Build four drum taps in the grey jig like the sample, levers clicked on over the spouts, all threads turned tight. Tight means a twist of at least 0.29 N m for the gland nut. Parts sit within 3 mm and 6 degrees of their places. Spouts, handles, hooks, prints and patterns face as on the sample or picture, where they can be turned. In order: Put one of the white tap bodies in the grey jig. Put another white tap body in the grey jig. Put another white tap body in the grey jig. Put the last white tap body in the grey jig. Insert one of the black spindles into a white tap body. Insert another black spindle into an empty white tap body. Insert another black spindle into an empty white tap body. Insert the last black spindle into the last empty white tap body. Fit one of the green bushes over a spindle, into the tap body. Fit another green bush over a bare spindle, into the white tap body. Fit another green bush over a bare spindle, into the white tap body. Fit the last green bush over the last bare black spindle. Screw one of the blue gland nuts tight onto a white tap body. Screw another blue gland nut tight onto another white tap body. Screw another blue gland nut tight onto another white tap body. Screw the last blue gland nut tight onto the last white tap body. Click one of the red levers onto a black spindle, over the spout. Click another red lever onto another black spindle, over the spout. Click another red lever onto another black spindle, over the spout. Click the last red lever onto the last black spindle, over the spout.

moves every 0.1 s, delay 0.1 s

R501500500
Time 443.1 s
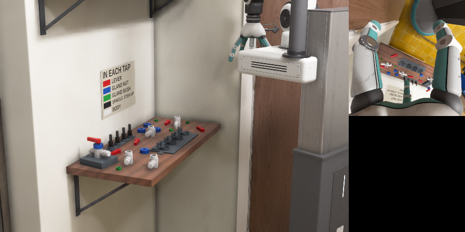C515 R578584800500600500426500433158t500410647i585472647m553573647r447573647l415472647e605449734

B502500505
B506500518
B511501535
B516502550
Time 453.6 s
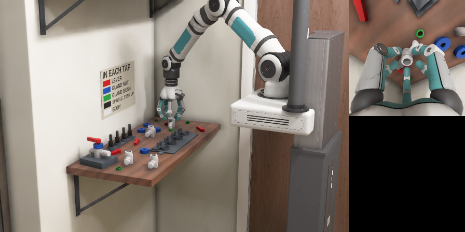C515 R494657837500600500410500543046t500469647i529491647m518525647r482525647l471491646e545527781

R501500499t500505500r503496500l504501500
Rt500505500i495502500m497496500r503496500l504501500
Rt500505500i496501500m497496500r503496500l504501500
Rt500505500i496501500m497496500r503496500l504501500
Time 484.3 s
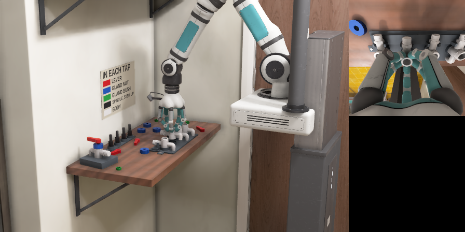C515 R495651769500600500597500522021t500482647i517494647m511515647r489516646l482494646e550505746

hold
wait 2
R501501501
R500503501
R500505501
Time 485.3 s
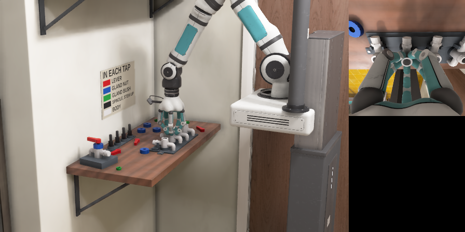C515 R494655769500600500597500523021t500482647i517494647m511515647r489516646l482494646e548507747

R501504500
hold
Ri486503492l512504494
hold
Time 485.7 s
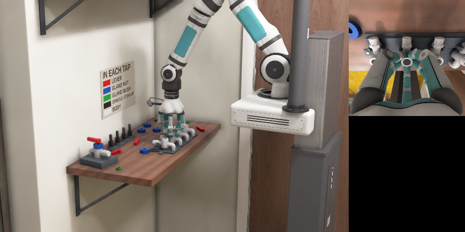C515 R494656769500600500597500523021t500482647i517494647m511515647r489516646l482494646e546508748

hold
R502500500t500505497i493502496m496493496r503495497l506502497
Rt500501500i500500501m500500501r501500500l501500500
R501500500t500499500i501500500m500501500r500501500l499500500
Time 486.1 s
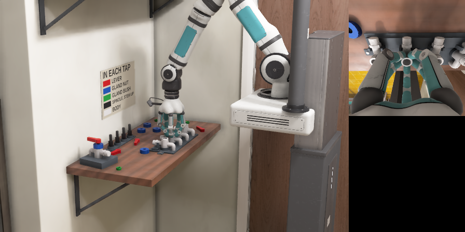C515 R494656769500600500597500523022t500482647i517494647m511515648r488516646l482494647e546508748

Rm501501500
Rt500499499i501500499r499500499l499500499
R501500501m501501499r499501499
Rt500495500i505498500m503504500r497504500l495498500
Rt500491500i508497500m506508499r495507500l492497500
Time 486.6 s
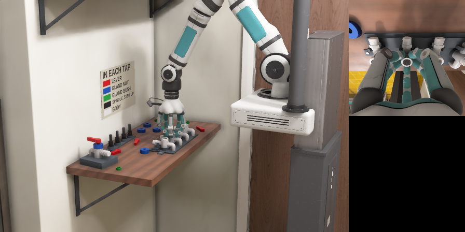C515 R494656769500600500597500523026t500480647i519494647m512517647r487518646l480494646e546508748

R501497500m505507499
R501494500t500496499m503504499r497503500l496499500
R502492500t500499500i502499500m501501500r500500501
R502492500
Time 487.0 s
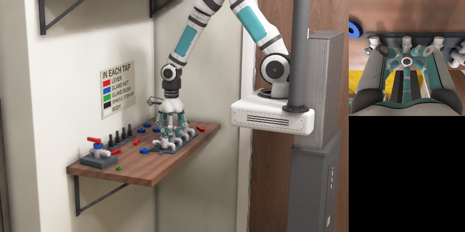C515 R494655769500600500597500523041t500472646i527491647m517523646r483524646l473491646e547508748

R501494501
hold
hold
hold
R495490500500494500500t500504500i496501500m498497500r503496500l503501500
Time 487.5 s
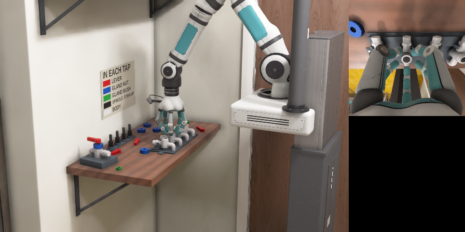C515 R494653769500600500597500523041t500472647i527491647m517523647r484523647l473491646e548507747

R486480499500488500500t500506500i495502500m497496500r504495500l505501500
R475478499500481500500i495502500m497496500
R465482499500476500500t500505500i495502500m497496500r503496499l505502500
R457488499500471500500t500502499i498501499m499498499l501501499
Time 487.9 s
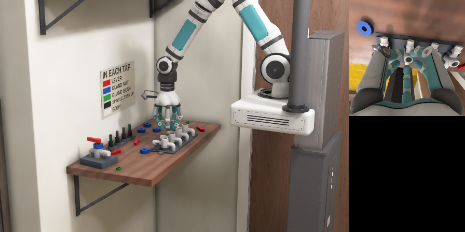C515 R488647769500600501592500539032t500477647i523493647m515520647r487519647l477492647e549506745

R453492499500468500500t500505498i494502497m496495497r504494497l506502497
R450496499500466500500t500501500i498500500m499499500r500499500l501500500
R450498499500465500500t500501500i498500500m499499500r501499499l501500500
R452500499499466501500t500503499i495501498m497496498r503496498l504501499
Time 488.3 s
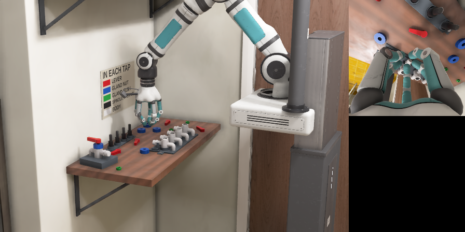C515 R468644768501600501565499576022t500481646i518494645m512516645r490514645l481494645e539512745

R454501499499469501500t500508496i490503495m494491495r506491495l510503495
R459502499500474501500i490504495m494491495r506491495l510504495
R466504499500480501500t500497502i504499503m502503503r497505503l497499503
R476505500500486501500
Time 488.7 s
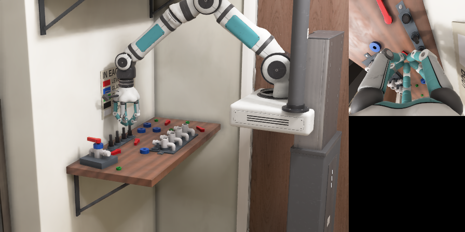C515 R447645767501600500524499597009t500487643i511496642m508510642r494508642l488496642e528523746

R484505500500491500500t500494503r495507504l494498504
R492503500500495500500
R497501500500498501500l499500500
R500500501500499501500i501500500
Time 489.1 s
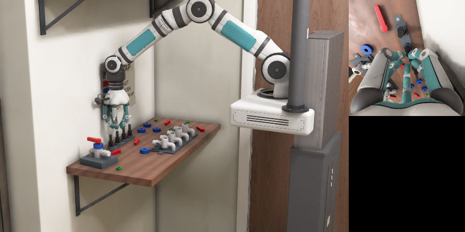C515 R439647767501600500509499600023t500481647i518494647m511516647r489516646l482494647e523530746

hold
hold
hold
hold
R501503500
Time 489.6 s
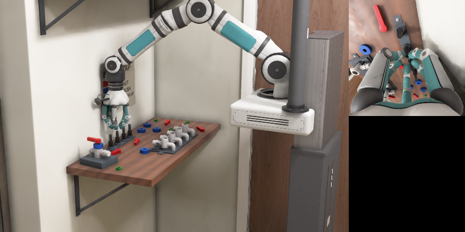C515 R439647767500600500508500600023t500480647i519494647m511516647r489516647l481494647e522530746

R501508500
R501512500
R501512501
R502510501
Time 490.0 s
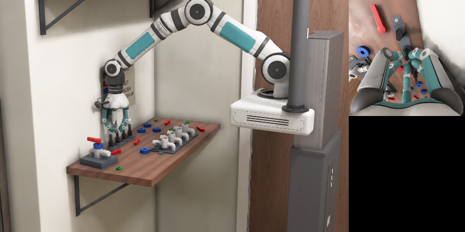C515 R439651767500600500508500600023t500480647i519494647m511516647r489516647l481494647e521531746

R502506501
R501502500
R501500500
hold
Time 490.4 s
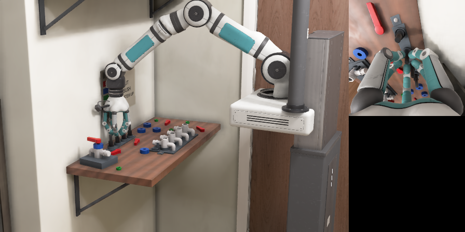C515 R439654767500600500508500600023t500480647i519494647m511516647r489516647l481494647e520533747

hold
Rt500502500i498501500m499498500r501499500l502501500
R501500501t500505500i495502500m497496500r503496500l505502500
hold
Rt500505500i495502500m497495500r503496500l505502500
Rt500505500i494502500m497495500r503496500l505502500
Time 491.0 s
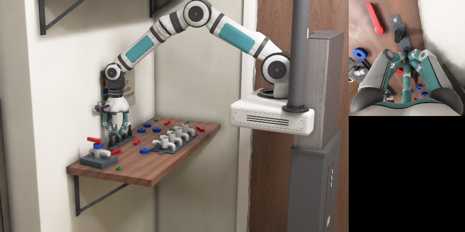C515 R439654767500600500508500600016t500484647i515495647m510513647r490513647l485495647e520533747

Rt500505500i495501500m496495500r503496500l505502500
Rt500505500i494502500m496495500r503495500l506502500
Rt500500499i498500499m499499499r502497499l501500499
R502498500t500504497i493502496m496494495r504495496l506502496
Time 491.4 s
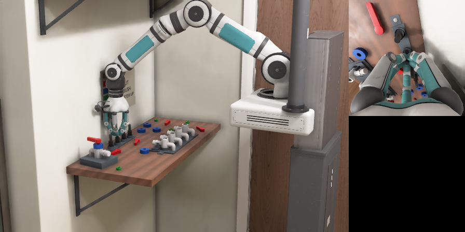C515 R439654767500600501508499600008t500488647i512496648m507510648r493510648l488497648e520533747

R502496500t500507495i489503493m493490492r506491493l511503493
R503485499t500510494i486505491m491488491r508489491l514505491
R506474498t500509495m492489492r507490493
R513467496l513504492
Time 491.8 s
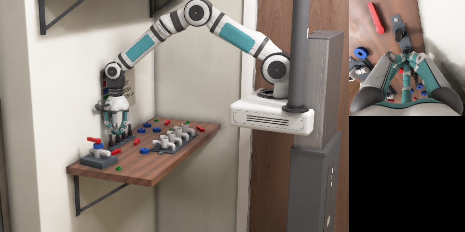C515 R439652767500600500508500600006t500489646i510496647m507509647r493509646l489497647e521532747

R521467494
R532474491
R542483487
R549491485
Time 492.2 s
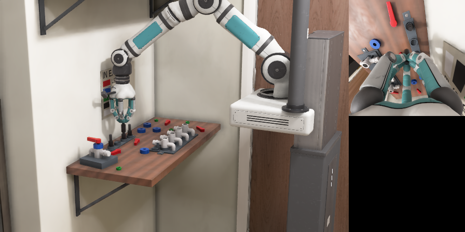C515 R447639764500600501508499600006t500489646i510497647m507509647r493509646l489497647e530520744

R552496484
R552499484
R550500485
R544502487
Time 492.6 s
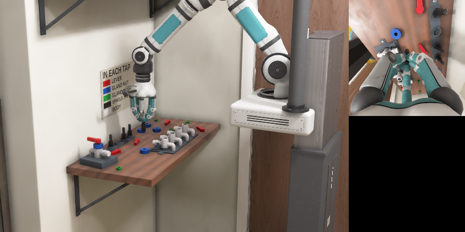C515 R469637757500600501508499600006t500489646i510497647m507509647r493509646l489497647e544508740

R538504489
R528506492
R519506495
R511504497
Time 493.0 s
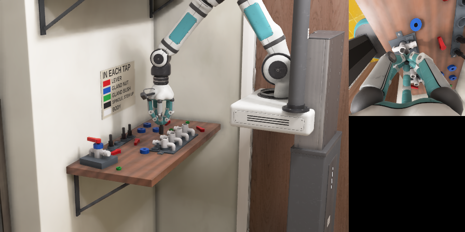C515 R485639752500600501508499600006t500489646i510497647m507509647r493509646l489497647e553502737

R505502499
R502500500
hold
hold
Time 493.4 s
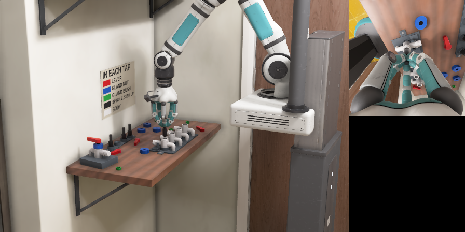C515 R487641752500600500508500600006t500489646i510497647m507509647r493509646l489497647e554502737

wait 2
R501501500501500500500
R501503500502500501500
R501504500
R502505500
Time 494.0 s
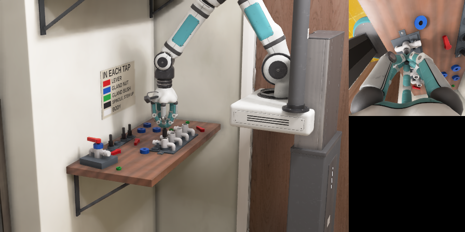C515 R487642752500600502508498600006t500489646i510497647m507509647r493509646l489497647e554502737

R502505500
R501506500
R501509500
R501512501
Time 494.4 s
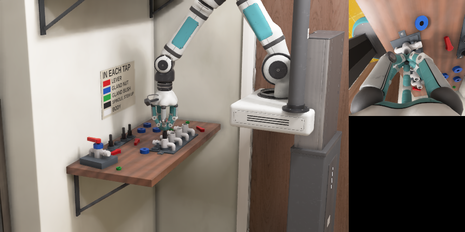C515 R487645751500600502508498600006t500489646i510497647m507509647r493509646l489497647e552503737

R502514501
R502514500
R501511500
R501507500
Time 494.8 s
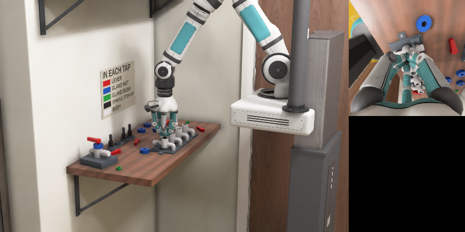C515 R487651751500600502508498600006t500489646i510497647m507509647r493509646l489497647e547506738

R501503501
hold
hold
hold
Rt500504498i493502496m496495497r504495497l507502496
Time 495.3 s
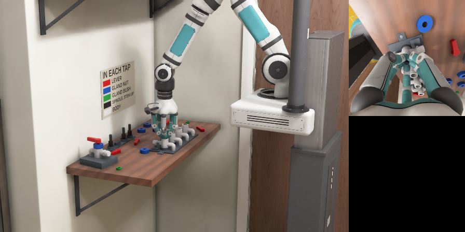C515 R487652752500600502508498600006t500489646i510497647m507509647r493509646l489497647e546507738

R501500500t500499500i499500500m500499500r500499500l501500500
Ri501500500m500501500r500501500l499500500
Rm500501500r500501500
Rt500499499i501500499m500501499r500501499l499500499
Rm501501499r499501499
Rt500495499i505498499m503504499r497504499l495498499
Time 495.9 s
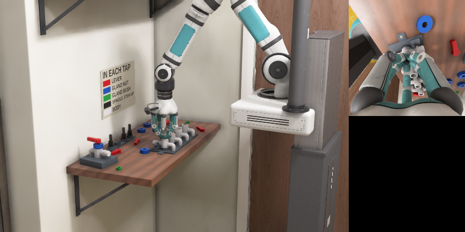C515 R487652752499600502508498600010t500487646i512496647m508510647r492511647l487496647e546507738

Rt500493501i509497500m505507500r495507500l492497500
Rt500495501i507498500m504505500r496505500l494498500
R502498500t500497501
R501495501i501500500
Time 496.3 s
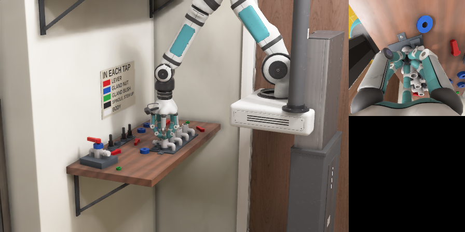C515 R487653751499600502508498600022t500481646i518494646m511515646r489516646l482494646e546507738

R497488501
R491482501
R479481501
R467484502
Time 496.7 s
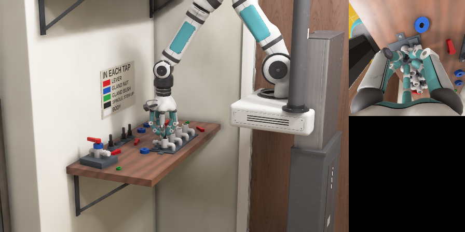C515 R485648752499600502508498600024t500480647i519494647m512516646r488516646l481494646e548505738

R458490503499500499500
R453494503
R450497504499500500500
R450499504
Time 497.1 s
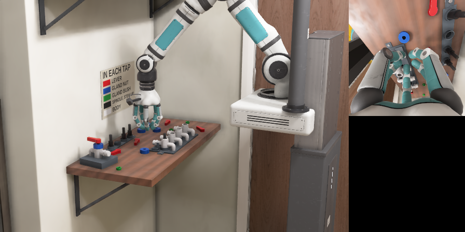C515 R468644753501600501508499600024t500480647i519494647m512516646r488516646l481494646e540510738

R451500503499500501500
R453500503
R459502503
R466504502
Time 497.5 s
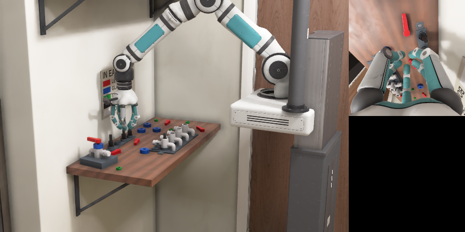C515 R446644754501600500508500600024t500480647i519494647m512516646r488516646l481494646e528522740

R476505501
R485505501
R493503501
R498501501
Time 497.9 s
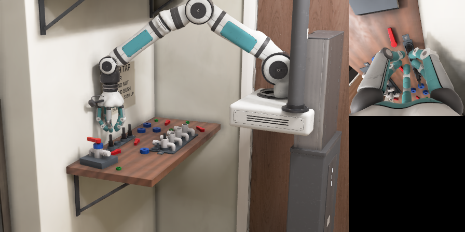C515 R434646754500600500508500600024t500480647i519494647m512516646r488516646l481494646e521531740

R500500501
hold
hold
hold
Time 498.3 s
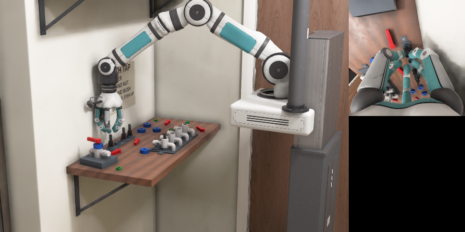C515 R433647754500600500508500600024t500480647i519494647m512516646r488516646l481494646e520532740

hold
R502504500
R501509500
R501512501
R501512501
R502510501
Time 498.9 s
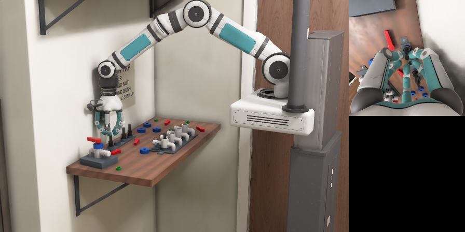C515 R433651754500600500508500600024t500480647i519494647m512516646r488516646l481494646e519533741

R502507500
hold
R501500500
hold
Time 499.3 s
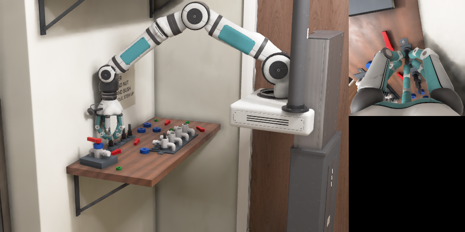C515 R433654755500600500508500600024t500480647i519494647m512516646r488516646l481494646e518535741

hold
Rt500502500i498500500m499499500r501499500l501500500
R501499501t500505500i495501500m497496500r503497500l504501500
Rt500505500
Rt500505500i495502500m497496500r503497500l504501500
R501499500t500505500i495502500m497496500r502496500l505502500
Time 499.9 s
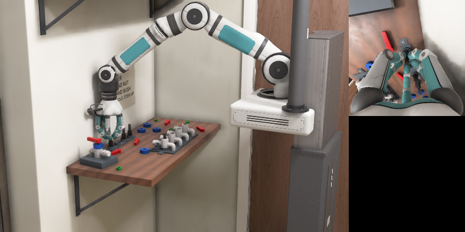C515 R433654755500600500508500600018t500484647i516495647m510514647r490514646l483494647e518535741

Rt500505500i495502500m497496500r502496500
Rt500505500i495502500m497496500r502496500l505502500
Rt500505500i494502500m496495500r503496500l505502500
R502498500t500500499i493502500m499499499r501500500l506502500
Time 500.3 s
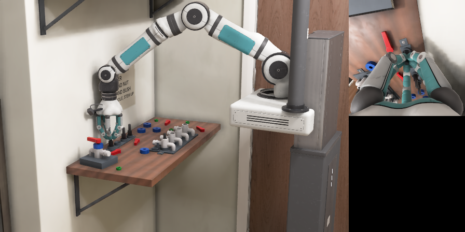C515 R433654755500600500508500600009t500489647i512496647m508510647r492511647l487496647e518535741

R502496500t500503498i493502500m498497498r502498499l503501498
R504487501t500507496i492502495m495493495r504494496l507502495
R508476502t500510495i488503490m492489492r507490493l512503492
R516469504t500511494i486504488m491487491r509488491l514504491
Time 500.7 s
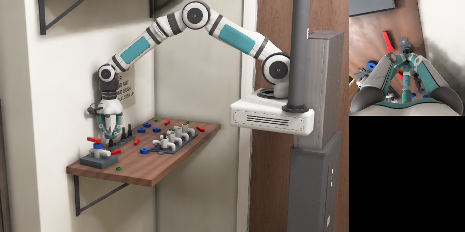C515 R434652755500600500508500600009t500489647i510498650m507510648r492511648l488497648e519534741

R525469506i486503490
R536475508i486503492r508490493
R544482510i487503492l512505493
R549489512
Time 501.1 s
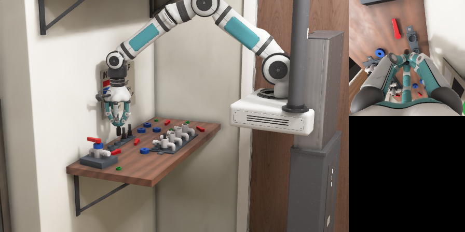C515 R444640757500600500508500600006t500490647i510498647m507509647r493510647l489496647e528522741

R552494512
R553498512
R553499512
R551500512
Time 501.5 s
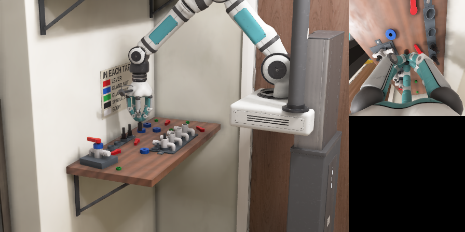C515 R465638762499600500508500600006t500490647i510498647m507509647r493510647l489497647e542510742

R549501511
R544503510t500511494i487502493
R537504509
R527505506
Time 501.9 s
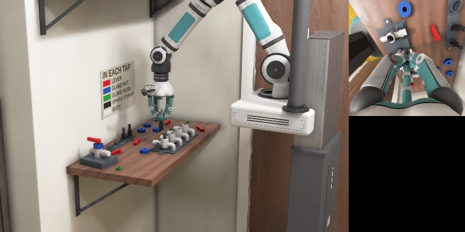C515 R486638767499600500508500600006t500490647i510498647m507509647r493510647l489497647e553503743

R519505504
R511503503
R506501502
hold
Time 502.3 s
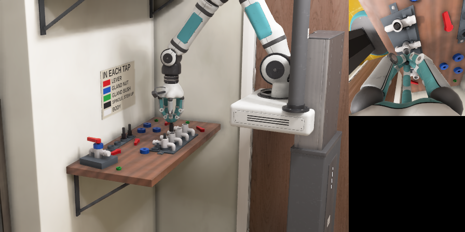C515 R494641769500600500508500600006t500491647i510498648m507509647r493510647l489497647e557501743

hold
hold
R501500500i488501493m491487491l511505493
hold
hold
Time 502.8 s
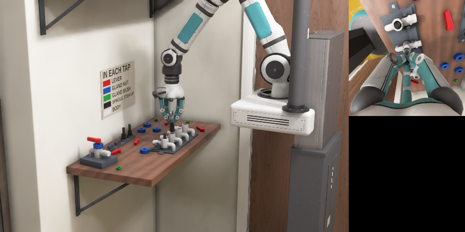C515 R494641769500600500508500600006t500491647i510498648m507509647r493510647l489497647e557502743

hold
R501500499502500500500
R501502498503500500500t500512493i486504491r508489492
R501504499
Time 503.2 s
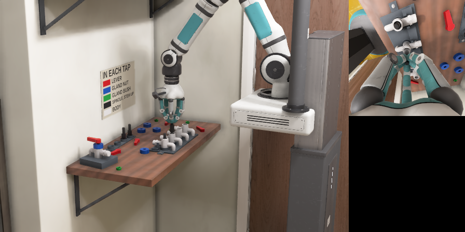C515 R494641768500600502508498600006t500491647i510497648m507509647r493510647l489497647e557502743

R501505500501500500500
R501505500
R501505500
R502509500i485503491l510504494
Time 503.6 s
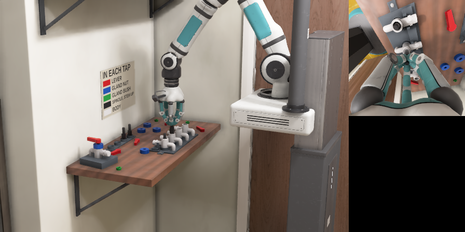C515 R494644768500600504508496600006t500491647i510498647m507509647r493510647l489497647e555502743

R502512501
R501514501
R501513500
R501511500
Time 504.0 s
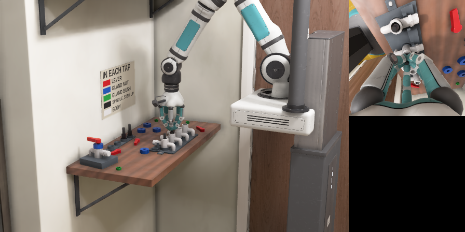C515 R494650768501600503508497600006t500491647i510498647m507509647r493510647l489497647e551504744

R502508500
hold
hold
hold
